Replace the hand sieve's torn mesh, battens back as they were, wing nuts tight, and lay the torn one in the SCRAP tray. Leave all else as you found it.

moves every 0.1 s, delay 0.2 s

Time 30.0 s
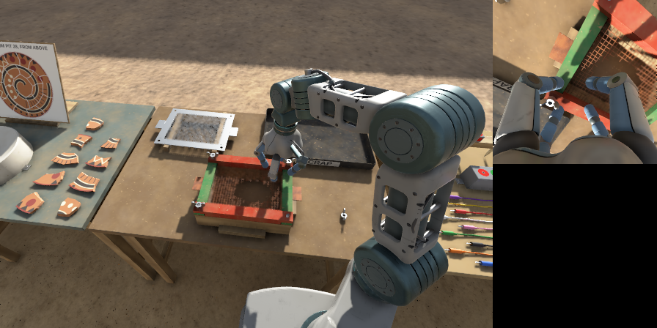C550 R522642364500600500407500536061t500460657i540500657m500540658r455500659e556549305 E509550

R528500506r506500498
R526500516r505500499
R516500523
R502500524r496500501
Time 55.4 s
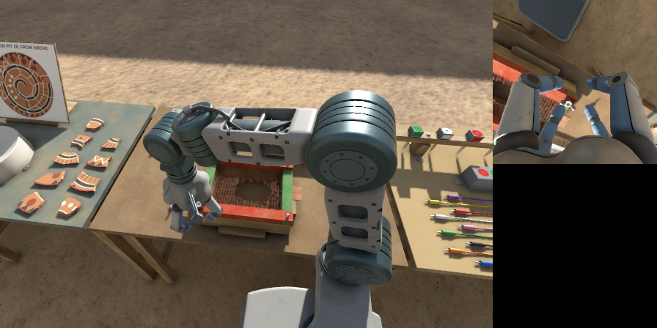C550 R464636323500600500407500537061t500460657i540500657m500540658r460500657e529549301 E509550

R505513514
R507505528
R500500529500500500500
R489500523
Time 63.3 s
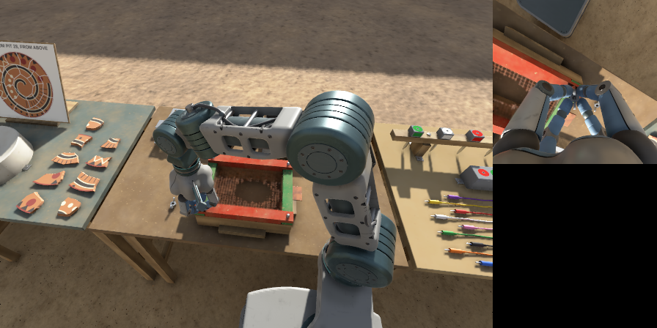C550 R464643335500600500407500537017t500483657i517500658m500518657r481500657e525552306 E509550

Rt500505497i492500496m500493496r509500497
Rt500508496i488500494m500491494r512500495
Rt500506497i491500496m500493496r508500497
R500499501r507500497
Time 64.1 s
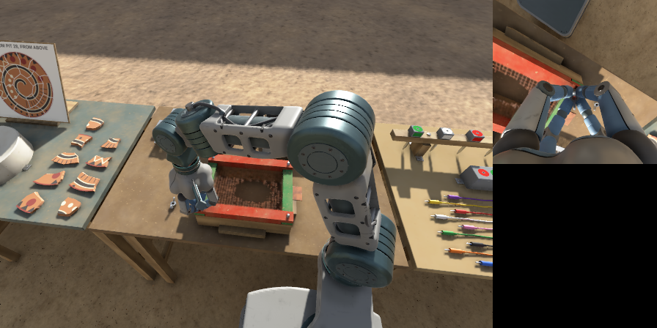C550 R464641335500600500407500537014t500484657i515500657m500516657r483500657e525552306 E509550

R470483498500515500500
R452494497500525500500
R444510497500530500500t500506497i490500495m500492496r508500496
R448522497500528500500t500507497i489499495m500491496r509500496
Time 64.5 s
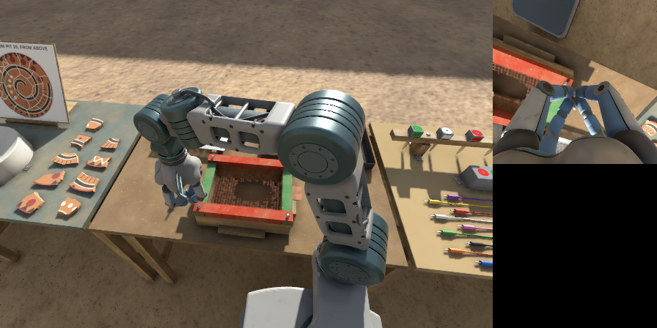C550 R455633335500600500414500552014t500484657i515500657m500516657r483500657e521552306 E509550

R465538498500519500500t500508496i488499494m500490495r510500495
R481550499500510501500e477521507
R494551499501504501500i488499494
R500543500t500507497i488499494
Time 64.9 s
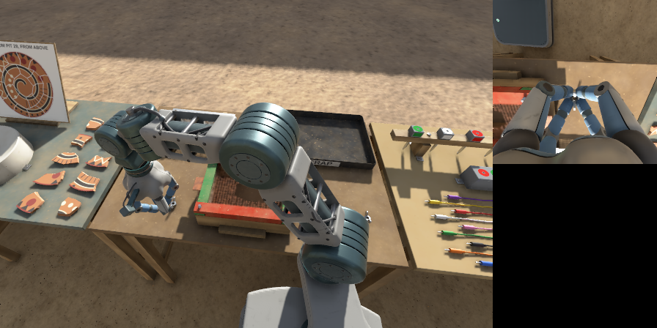C550 R437645333501600499437501577013t500484657i515500657m500516657r483500657e503559309 E509550

R500532500
R501521500
R501513500
R500510500t500505498i492499496m501493497r507499497
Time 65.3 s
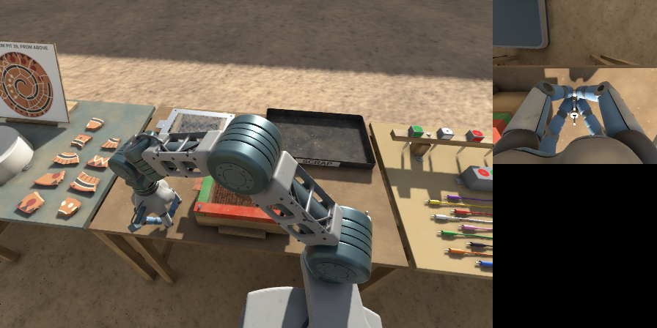C550 R436662333501600500438500579013t500484657i515500657m500516657r483500657e497566310 E509550

Ri492499496m501493497r507499497
R501502500i492499496m501493497r507499497
Ri492499496m501492496r508499496
Ri492499496m501493496
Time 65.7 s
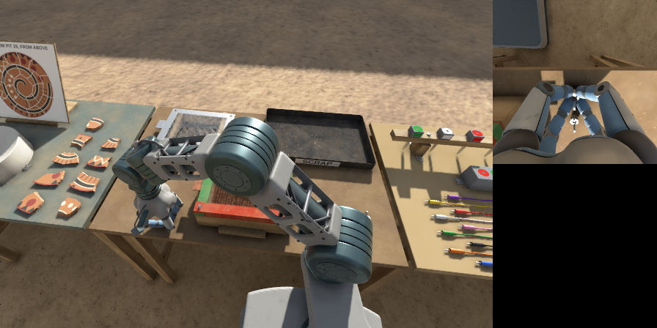C550 R436665333500600500438500579014t500484657i515500657m500516657r483500657e496567311 E509550

Rt500504498i494499497m501495497r506499497
Rt500501499i498500499m500498499r502500499
R500501500t500499500i501500500m500501500r499500500
Rt500497500i503500500m500503500r497500500
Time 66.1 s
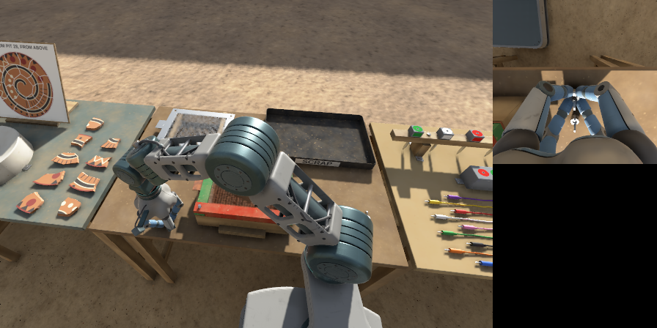C550 R436665333500600500438500579014t500484657i515500657m500517657r482500657e496567311 E509550

Rt500495500i505500500m500505500r495500500
Rt500490500i512500500m500509500r490500500
Rt500489500i513500500
Rt500490501i512500501m500505501r494500501
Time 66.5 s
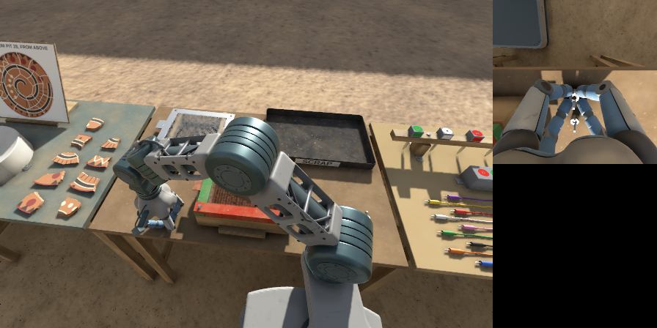C550 R436665334500600500438500579021t500480657i518500657m500520657r479500657e496567311 E509550

R500498500t500489500i513500500m500507500r492500500
R500483500t500480499i522500499m500517500r481500500
R500465500t500487500i514500500m500514500r487500500
R500449500t500495500i505500500r493500500
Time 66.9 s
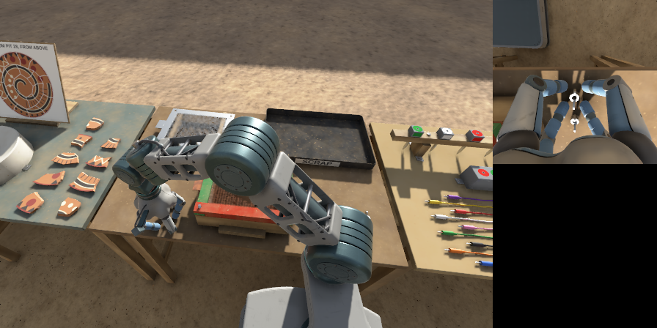C550 R436663333500600500438500579049t500463657i536500657m500531657r466500657e497566311 E509550

R503442500500502500500t500503501
R515447500499511500500
R530459499499522499500i498500500
R544477499500533499500
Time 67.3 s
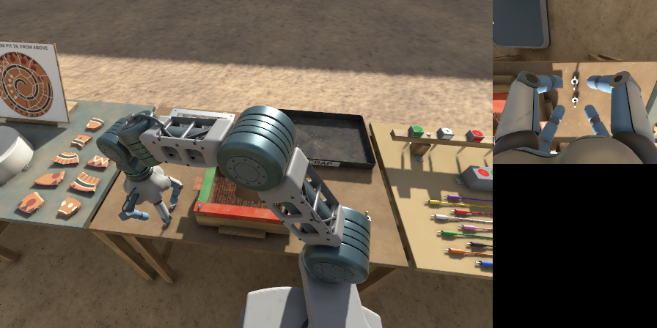C550 R437643333499600500440499580063t500458657i542500657m500541657r459500657e502560309 E509550

R551492498500539500500
R555499498500541500500
R555500498499542500500
R554500498499542499500
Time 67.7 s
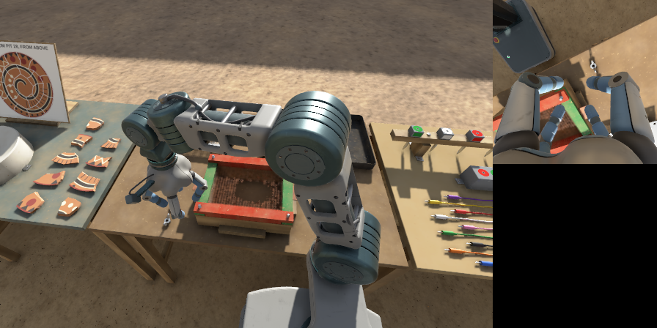C550 R456635333499600501485499599063t500459658i541500657m500541657r459500657e518552306 E509550

R555500498499542499500
R554500498499541499500
R552502498499539500500
R541511498500532500500
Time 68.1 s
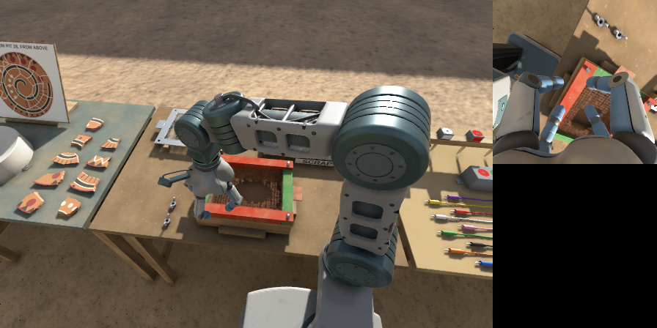C550 R479635332500600500546500589062t500459658i541500657m500541657r459500657e537547300 E509550

R529521499500522499500
R514524500500511499500
R504523500
R501520500
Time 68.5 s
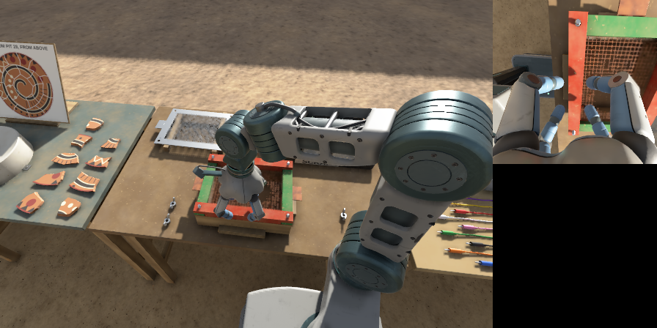C550 R495641331500600500577500563062t500459658i541500657m500541657r459500657e550545296 E509550

R500517500t500505500i496500500m500495500r505500500
R500510500500500500500
R500504500t500505500
Rt500505500i496500501m500495500r504500500
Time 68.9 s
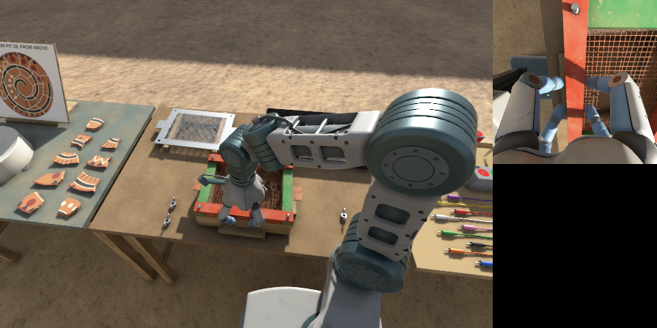C550 R495649331500600500578500562058t500462658i539500657m500539657r461500657e547546298 E509550

Rt500505500m500495500r504500500
Rt500505500i496500500r504500500
Rt500501500i495500500m500501500r504500500
Ri494500500m500501500r504500500
Rt500503499i496500499m500496499r503500499
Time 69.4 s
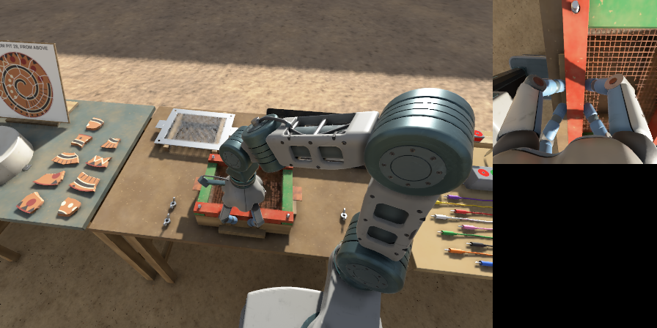C550 R495649331500600500578500562047t500468658i534500658m500534658r467500657e547546298 E509550

Rt500509497i489500496m500487496r510500496
Rt500515494i481500491m500479492r518500492
Rt500515493i479500490m500478491r520500491
Rt500514494
Rm500480492
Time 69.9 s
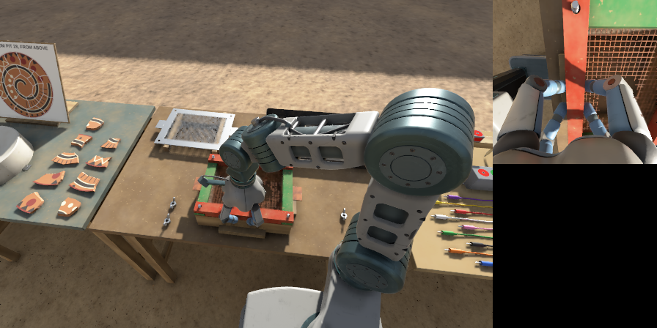C550 R495649331500600500578500562042t500470657i531500657m500531657r470500656e547546298 E509550

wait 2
R500492500
R500484500
R500480500
R500480500
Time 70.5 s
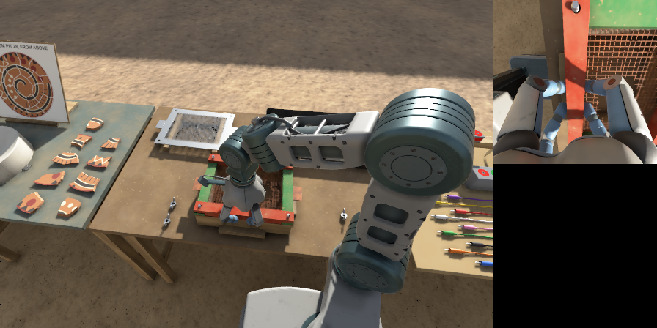C550 R495648331500600500578500562042t500470657i531500657m500531657r470500656e547546298 E509550

R502476501
R508473502
R528480508
R549490515
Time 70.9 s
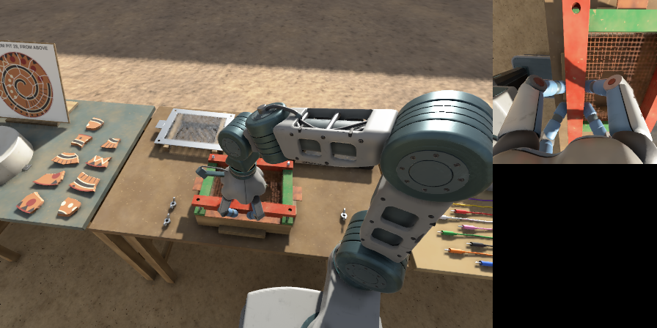C550 R495639332500600500578500562042t500470657i531500657m500531657r470500656e551545295 E509550

R561497519
R562499519
R562500518
R562500519t500513495i480499491r519499492e520500490
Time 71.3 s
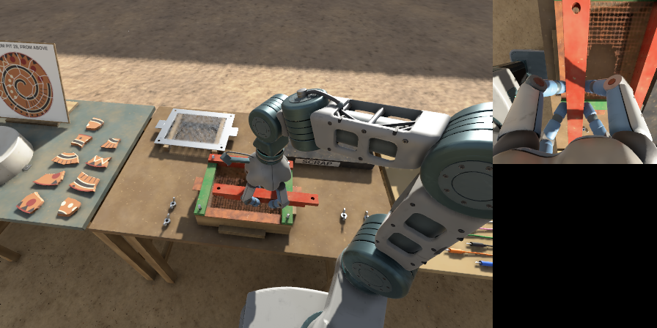C550 R513634337499600500578500562042t500470657i531500657m500531657r470500656e562545289 E509550

R562500519i480499491r519499492
R562500519i480499491r519499492
R561499519i480499491r519499492
R562500519i480499491r519499492
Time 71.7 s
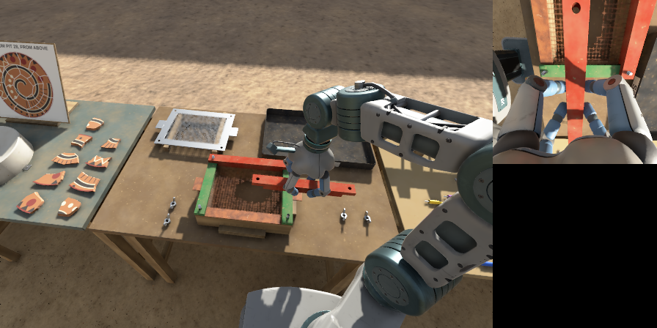C550 R539634345499600500578501562042t500470657i531500657m500531657r470500656e570545285 E509550

R562503519i480498491r519498492
R558509518i480498491r519498492
R542528514i480498491m500480491r519498492
R524547508i480498491r519498492
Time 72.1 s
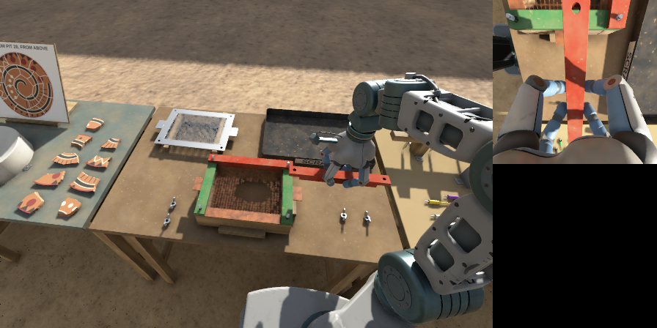C550 R566634353499600500578501562042t500470657i531500657m500531657r470500656e575546286 E509550

R509554503i480498491r519498492
R502549501i480498491r519498492
R499537500i480498491r519498492
R498525500i480498491r519498492
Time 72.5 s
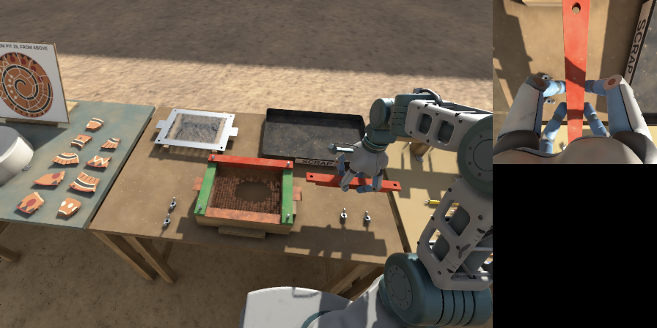C550 R579651357499600499578501562042t500470657i531500657m500531657r470500656e578548296 E509550

R498516500i480498491r519498492e501506508
R499511500t500510497i485498494m500485494r514498495e502505505
R499507500t500503499i495499498m500495498r505499498
Rt500499500i501500500m500501500r499500500
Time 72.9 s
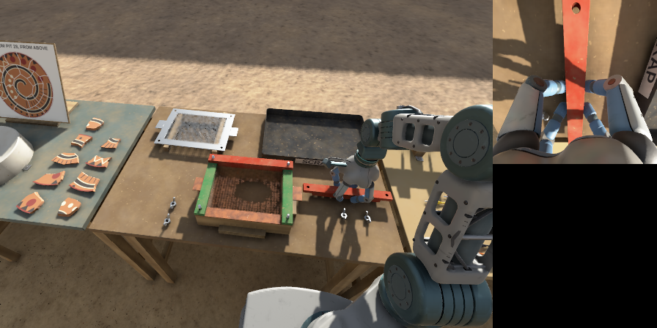C550 R578663357500600500578500562042t500470657i531500657m500531657r470500656e578551302 E509550

Rt500497500i503500500m500503500r497500500
Rt500495500i505500500m500505500r495500500
Rt500491500i508500500m500508500r491500500
R500500500t500492500i508500500m500508500r491500500
